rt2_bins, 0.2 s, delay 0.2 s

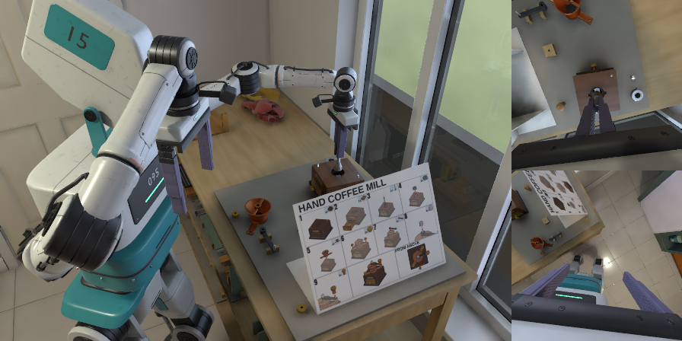R 294 -83 484, 0 0 -100, 0 -100 0, 128. L 511 533 180, 0 -2 -100, -52 85 -1, 9. Base. Camera 615 -675 1001, -25 76 -60, 96 28 -4

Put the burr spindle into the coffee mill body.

0 128 128 128 128 128 128 0 128 128 126 128 128 128 242 128 128 128
